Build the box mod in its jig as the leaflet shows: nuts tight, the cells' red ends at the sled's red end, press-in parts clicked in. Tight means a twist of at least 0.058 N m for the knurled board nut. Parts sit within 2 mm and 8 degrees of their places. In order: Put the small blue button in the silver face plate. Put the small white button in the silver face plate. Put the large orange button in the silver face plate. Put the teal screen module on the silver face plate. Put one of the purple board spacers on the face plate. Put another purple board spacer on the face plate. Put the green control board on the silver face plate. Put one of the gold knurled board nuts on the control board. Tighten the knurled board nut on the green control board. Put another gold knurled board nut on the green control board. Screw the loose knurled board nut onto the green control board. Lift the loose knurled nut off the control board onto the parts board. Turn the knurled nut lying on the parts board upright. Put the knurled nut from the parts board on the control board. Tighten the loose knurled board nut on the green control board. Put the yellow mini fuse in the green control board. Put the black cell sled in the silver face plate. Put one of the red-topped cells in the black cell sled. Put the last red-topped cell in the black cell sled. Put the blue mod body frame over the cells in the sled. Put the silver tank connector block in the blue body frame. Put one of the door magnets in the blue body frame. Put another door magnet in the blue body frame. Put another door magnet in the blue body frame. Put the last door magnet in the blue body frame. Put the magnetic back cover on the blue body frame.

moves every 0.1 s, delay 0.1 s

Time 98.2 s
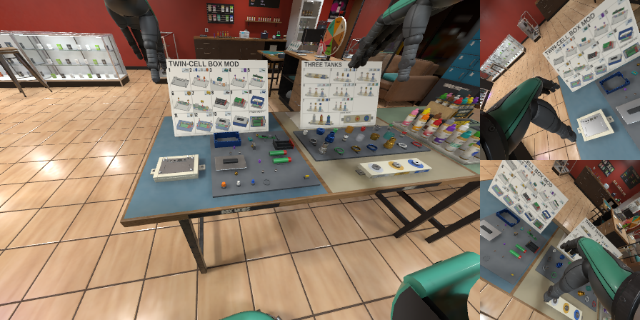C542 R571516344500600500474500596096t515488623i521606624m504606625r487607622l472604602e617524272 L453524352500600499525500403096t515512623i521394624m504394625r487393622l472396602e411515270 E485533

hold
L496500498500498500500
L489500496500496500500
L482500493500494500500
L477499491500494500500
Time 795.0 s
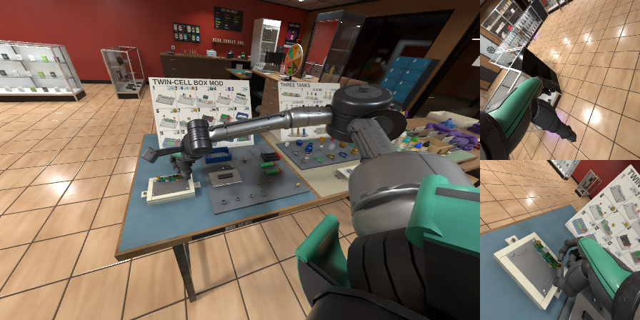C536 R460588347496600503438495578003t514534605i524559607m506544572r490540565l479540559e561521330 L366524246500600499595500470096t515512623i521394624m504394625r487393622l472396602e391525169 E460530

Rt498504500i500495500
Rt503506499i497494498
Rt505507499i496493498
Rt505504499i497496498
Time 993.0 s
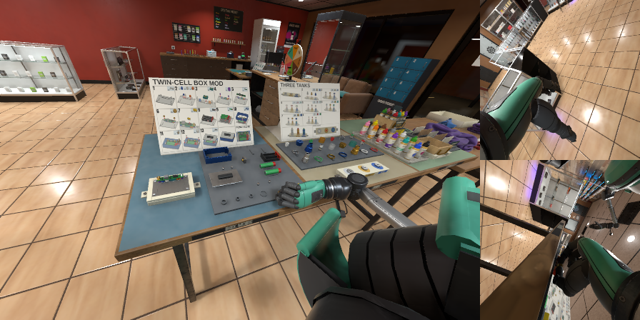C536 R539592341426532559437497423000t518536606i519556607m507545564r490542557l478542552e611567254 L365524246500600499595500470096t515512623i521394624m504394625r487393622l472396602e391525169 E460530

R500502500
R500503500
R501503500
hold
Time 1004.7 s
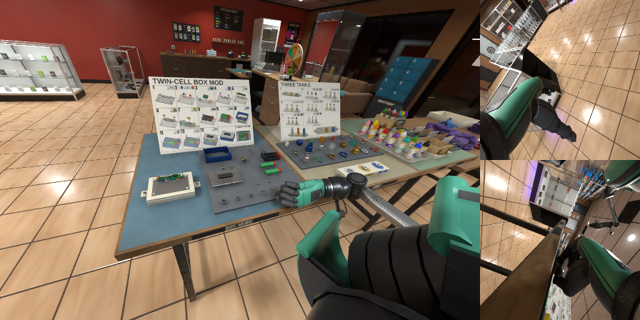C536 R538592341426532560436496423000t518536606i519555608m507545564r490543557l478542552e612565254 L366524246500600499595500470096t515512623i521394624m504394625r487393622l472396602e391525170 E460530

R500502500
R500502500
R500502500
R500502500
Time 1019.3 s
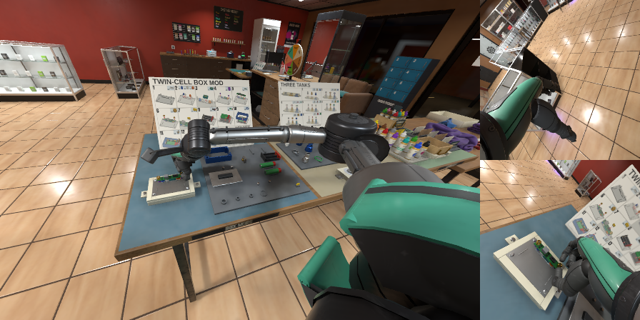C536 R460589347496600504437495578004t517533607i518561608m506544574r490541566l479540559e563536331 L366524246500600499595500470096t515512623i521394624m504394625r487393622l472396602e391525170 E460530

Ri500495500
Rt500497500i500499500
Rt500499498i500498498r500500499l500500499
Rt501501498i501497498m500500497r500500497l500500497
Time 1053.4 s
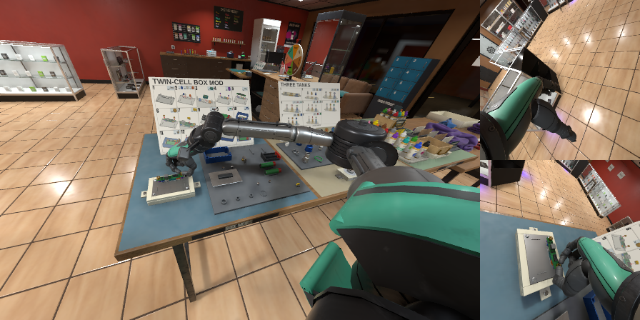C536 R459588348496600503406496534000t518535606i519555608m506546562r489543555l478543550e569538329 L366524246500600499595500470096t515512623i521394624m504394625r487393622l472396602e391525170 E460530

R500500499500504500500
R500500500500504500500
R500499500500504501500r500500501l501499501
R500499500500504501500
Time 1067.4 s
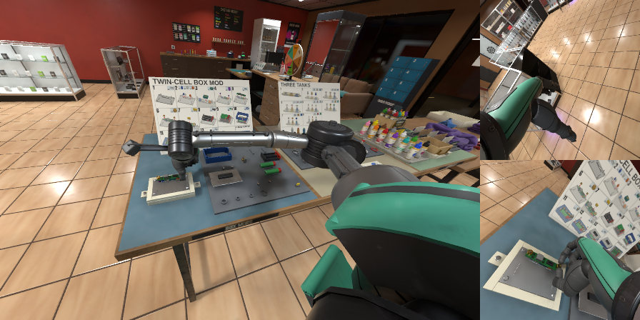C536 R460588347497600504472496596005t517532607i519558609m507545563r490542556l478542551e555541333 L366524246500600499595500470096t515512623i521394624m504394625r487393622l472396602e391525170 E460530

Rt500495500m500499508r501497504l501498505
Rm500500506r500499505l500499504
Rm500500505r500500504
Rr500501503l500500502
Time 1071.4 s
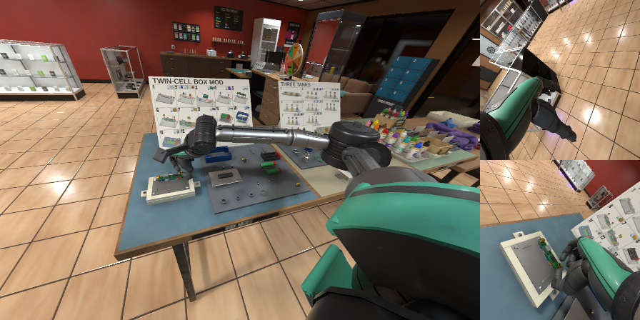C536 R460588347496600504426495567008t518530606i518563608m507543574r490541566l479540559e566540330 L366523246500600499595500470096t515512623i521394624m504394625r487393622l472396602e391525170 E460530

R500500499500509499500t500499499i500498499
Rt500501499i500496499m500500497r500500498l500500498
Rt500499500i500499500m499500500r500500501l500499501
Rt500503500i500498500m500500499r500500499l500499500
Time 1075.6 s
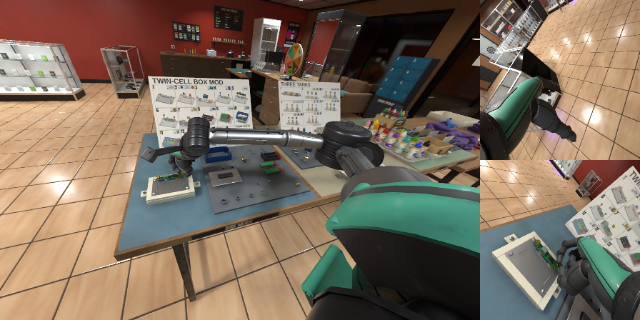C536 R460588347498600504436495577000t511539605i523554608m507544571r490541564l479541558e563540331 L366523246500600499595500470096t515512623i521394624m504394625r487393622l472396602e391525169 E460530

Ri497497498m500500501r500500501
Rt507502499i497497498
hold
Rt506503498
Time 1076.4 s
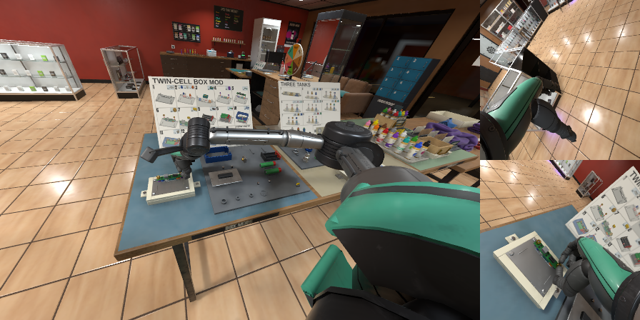C536 R460588347498600504436495577002t518534606i518559608m507544572r490541565l479541559e563540331 L366523246500600499595500470096t515512623i521394624m504394625r487393622l472396602e391525170 E460530

R500499500t494500500i506500500
Rt491501500i509498500
Rt491502500i507497500
Rt496503500i503496499
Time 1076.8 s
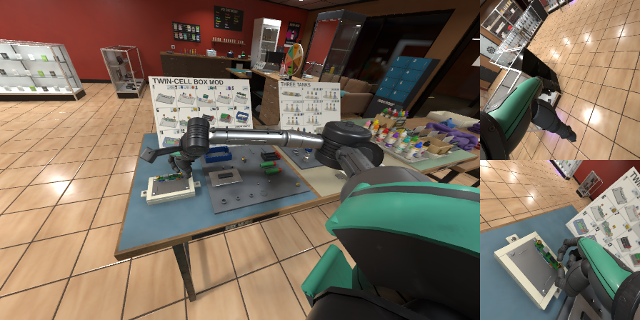C536 R460588347498600504436495577003t511534606i526559608m507544572r490541565l479541559e563540331 L366523246500600499595500470096t515512623i521394624m504394625r487393622l472396602e391525170 E460530

Rt501505499i498494498
Rt504506499i495492498
Rt505505499i495492497
Ri496493497
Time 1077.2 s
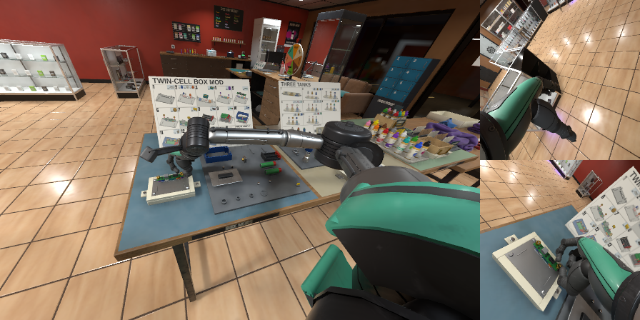C536 R460588347498600504436495577000t510539606i524554608m507544572r490541565l479541559e563540331 L366524246500600499595500470096t515512623i521394624m504394625r487393622l472396602e391525169 E460530

Rt504502499
Rt505502499i498497498
Rt506502498i497497498
hold
Rt507502498i497497498
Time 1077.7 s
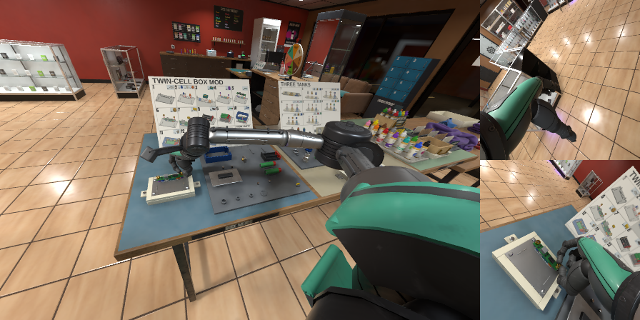C536 R460588347498600504436495577000t512538606i522555608m507544572r490541565l479541559e563540331 L366523246500600499595500470096t515512623i521394624m504394625r487393622l472396602e391525169 E460530

Rt507503498i498497498
hold
R499500498t504499500i499501500
Rt503498500i499504500
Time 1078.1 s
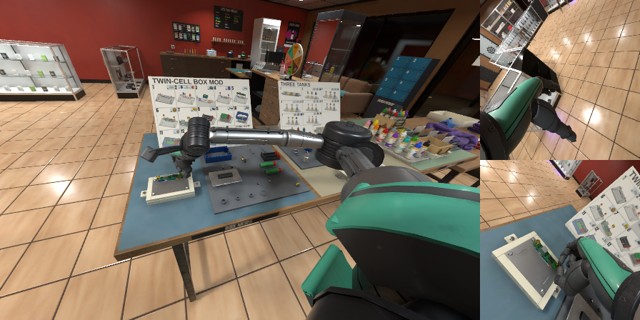C536 R460588347498600504436495577000t516536606i519555608m507544572r490541565l479541559e563540331 L366523246500600499595500470096t515512623i521394624m504394625r487393622l472396602e391525169 E460530

Rt502497500i499505500
Rt500497500i501504500
Rt495499500i504502500
Rt492500500i508499500
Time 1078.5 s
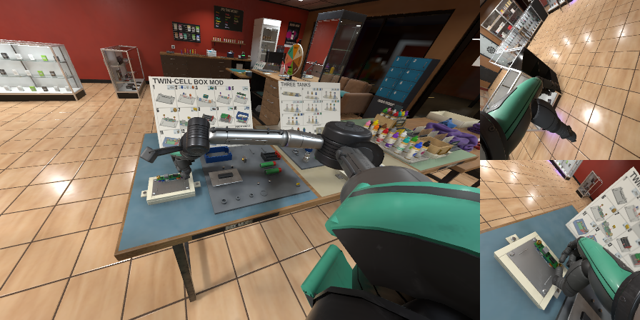C536 R460588347498600504436495577004t518533606i519560608m507544572r490541565l479541559e563540331 L366524246500600499595500470096t515512623i521394624m504394625r487393622l472396602e391525170 E460530

Rt490502500i508496500
Rt494502500
Rt499504500i500495499
Rt504506499i496492498
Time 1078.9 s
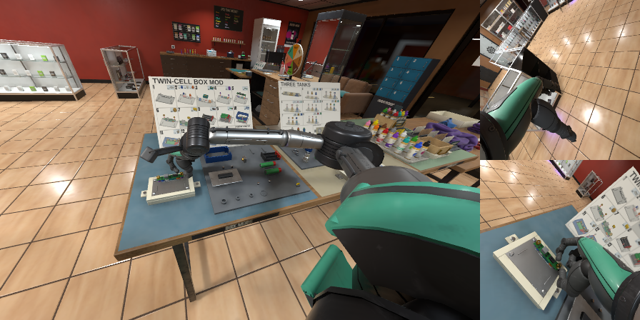C536 R460588347498600504436495577002t508535606i528558609m507544572r490541565l479541559e563540331 L366523246500600499595500470096t515512623i521394624m504394625r487393622l472396602e391525170 E460530

Rt505507498i495491497
Rt504504499i495493497
Rt504503499
Rt504502499
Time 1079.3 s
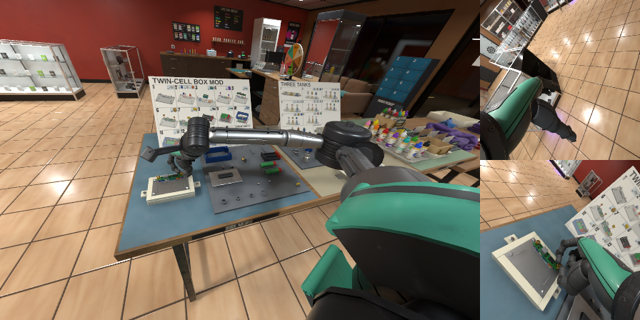C536 R460588347498600504436495577000t511539606i525554608m507544572r490541565l479541559e563540331 L366523246500600499595500470096t515512623i521394624m504394625r487393622l472396602e391525169 E460530

Rt505502499i497497498
Rt506502499
Rt507502498i497497498
Rt507502498i498497498
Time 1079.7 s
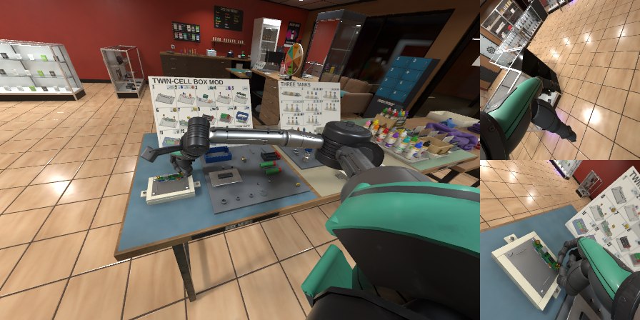C536 R460588347498600504436495577000t512538606i522554608m507544572r490541565l479541559e563540331 L366523246500600499595500470096t515512623i521394624m504394625r487393622l472396602e391525169 E460530

Rt507503498
hold
Rt503498500i499503500
Rt503497499i499506500
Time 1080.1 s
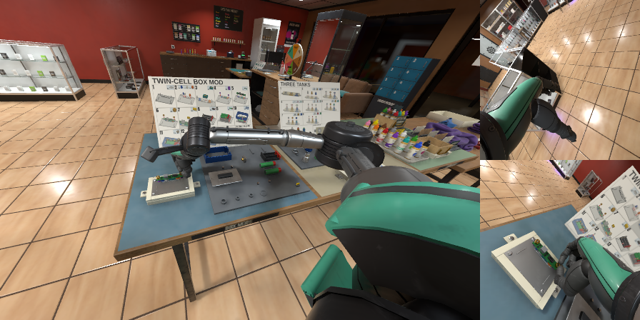C536 R460588347498600504436495577000t516536606i519555608m507544572r490541565l479541559e563540331 L366523246500600499595500470096t515512623i521394624m504394625r487393622l472396602e391525169 E460530

Rt502497500
Rt498498500i503503500
Rt493500500i507500500
Rt490501500i509497500
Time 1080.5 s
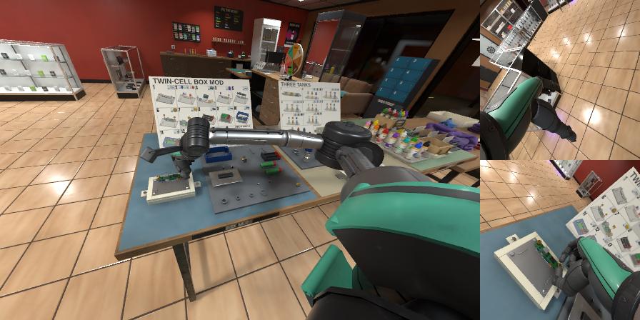C536 R460588347498600504436495577004t517533606i520561608m507544572r490541565l479541559e563540331 L366524246500600499595500470096t515512623i521394624m504394625r487393622l472396602e391525170 E460530

Rt492502500i506496500
Rt497503500i502495499
Rt502505499i497493498
Rt504507499i495492497
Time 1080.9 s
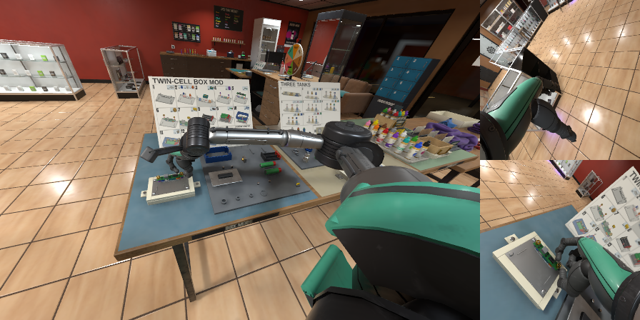C536 R460588347498600504436495577000t509536606i528558609m507544572r490541565l479541559e563540331 L366524246500600499595500470096t515512623i521394624m504394625r487393622l472396602e391525170 E460530

Rt505505499
hold
Ri498497499
Rt505502498i497497498
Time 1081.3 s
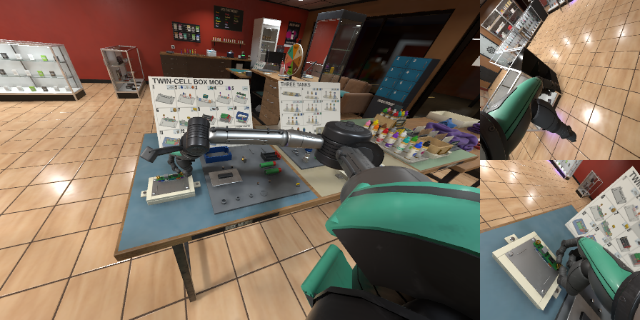C536 R460588347498600504436495577000t511539606i525554608m507544572r490541565l479541559e563540331 L366523246500600499595500470096t515512623i521394624m504394625r487393622l472396602e391525170 E460530

Rt506501498i497497498
Rt507501498i497497498
Ri497497498
Rt507503498
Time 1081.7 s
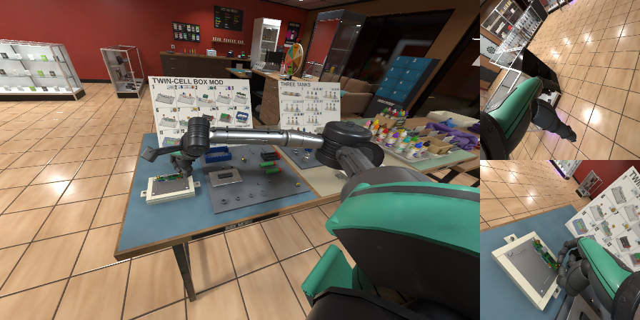C536 R460588347498600504436495577000t512537605i522555608m507544572r490541565l479541559e563540331 L366523246500600499595500470096t515512623i521394624m504394625r487393622l472396602e391525169 E460530

hold
Rt503499500i499501500
Rt502498500i499505500
Rt502497500i499506500
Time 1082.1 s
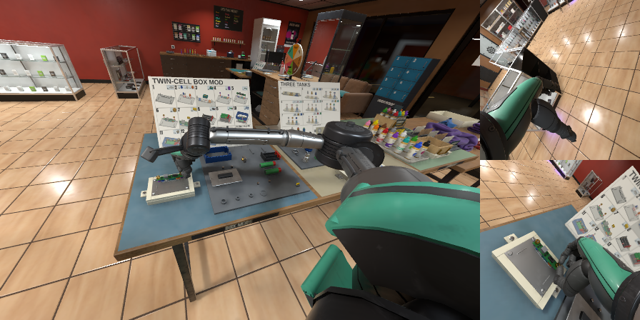C536 R460588347498600504436495577000t517536605i519556608m507544572r490541565l479541559e563540331 L366523246500600499595500470096t515512623i521394624m504394625r487393622l472396602e391525169 E460530

Rt499498500i501504500
Rt495499500i505501500
Rt491501500i508498500
Rt491502500i508496500
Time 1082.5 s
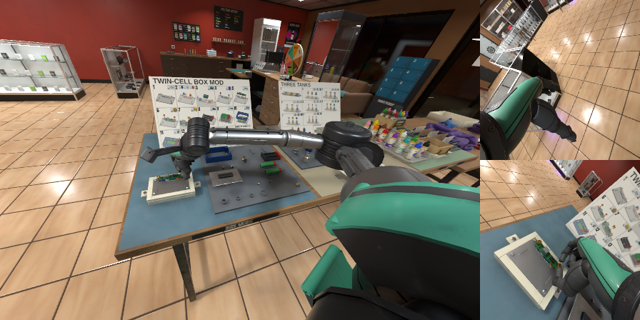C536 R460588347498600504436495577004t515533606i522561608m507544572r490541565l479541559e563540331 L366524246500600499595500470096t515512623i521394624m504394625r487393622l472396602e391525170 E460530

Rt495503500i504496500
Rt500505499i499495499
Rt504506499i496494498
Rt504506499i496494498
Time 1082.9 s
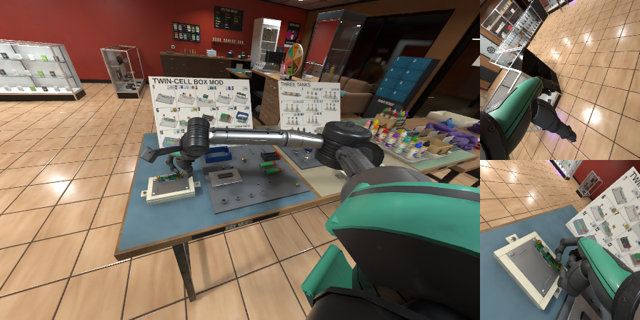C536 R460588347498600504436495577000t509537605i526555607m507544572r490541565l479541559e563540331 L366523246500600499595500470096t515512623i521394624m504394625r487393622l472396602e391525170 E460530

Rt504503500i498496499
Ri498496499
Rt505503499i497497498
Rt505502498
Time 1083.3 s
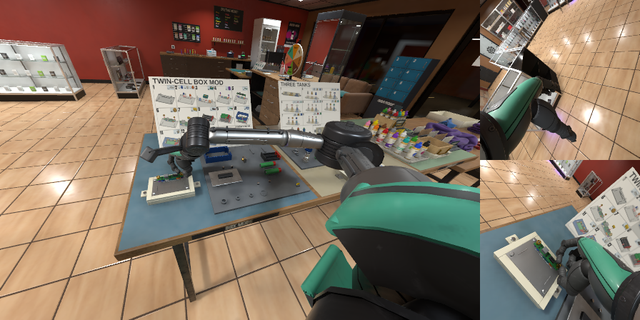C536 R460588347498600505436495577000t511538606i525554608m507544572r490541565l479541559e563540331 L366523246500600499595500470096t515512623i521394624m504394625r487393622l472396602e391525170 E460530

Rt506503498i497497498
Rt506503498i497497498
hold
Rt505504498
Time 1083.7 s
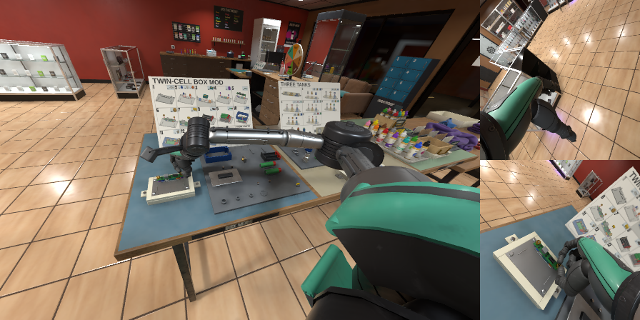C536 R460588347498600504436495577000t514537606i521555608m507544572r490541565l479541559e563540331 L366523246500600499595500470096t515512623i521394624m504394625r487393622l472396602e391525170 E460530

hold
Rt503498500i499503500
Rt503497499i499505500
Rt501497500
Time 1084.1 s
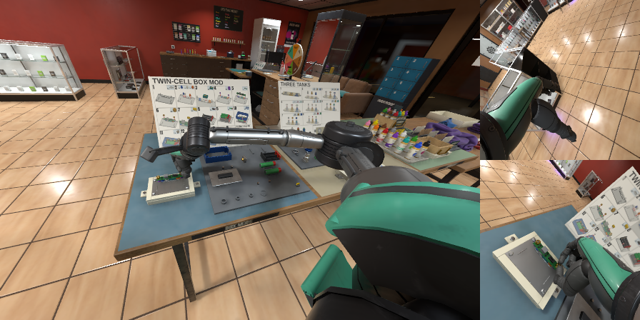C536 R460588347498600504436495577000t518536606i519557608m507544572r490541565l479541559e563540331 L366523246500600499595500470096t515512623i521394624m504394625r487393622l472396602e391525170 E460530

Rt496498500i503502500
Rt492500500i507499500
Rt490501500i509497500
Rt493502500i506496500
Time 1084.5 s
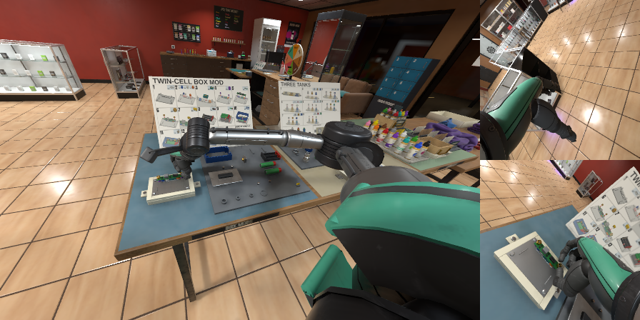C536 R460588347498600504436495577004t515533606i522560608m507544572r490541565l479541559e563540331 L366523246500600499595500470096t515512623i521394624m504394625r487393622l472396602e391525170 E460530

Rt498504500i501495499
Rt503506499i497493498
Rt505507499i495492497
Rt504504499
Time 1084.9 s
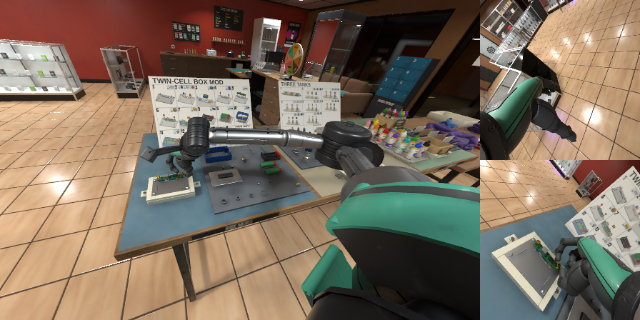C536 R460588347498600504436495577000t509537606i528557609m507544572r490541565l479541559e563540331 L366524246500600499595500470096t515512623i521394624m504394625r487393622l472396602e391525169 E460530

Rt504503499i495493497
Rt504502499i497497498
Rt505501499i497497498
Rt506501499i497497498
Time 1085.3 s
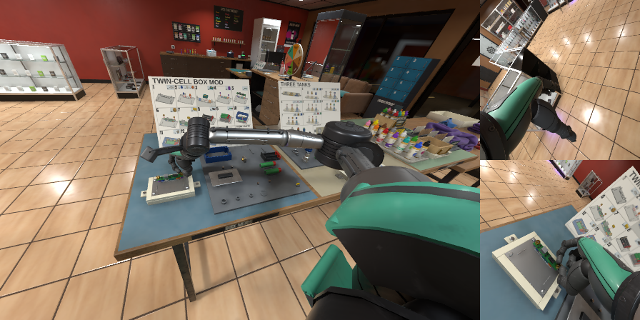C536 R460588347498600504436495577000t511539606i523554608m507544572r490541565l479541559e563540331 L366523246500600499595500470096t515512623i521394624m504394625r487393622l472396602e391525170 E460530

hold
Rt507502498i498497498
Rt507503498
Ri499497498
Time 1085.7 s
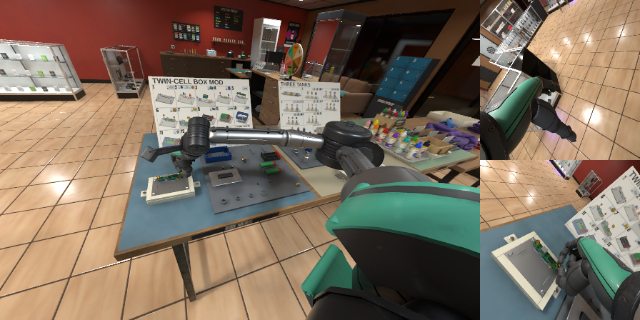C536 R460588347498600504436495577000t514536606i520555608m507544572r490541565l479541559e563540331 L366523246500600499595500470096t515512623i521394624m504394625r487393622l472396602e391525169 E460530

Rt503498500i499502500
Rt503498499i499505500
Rt502497500i499505500
Rt498498500i502504500
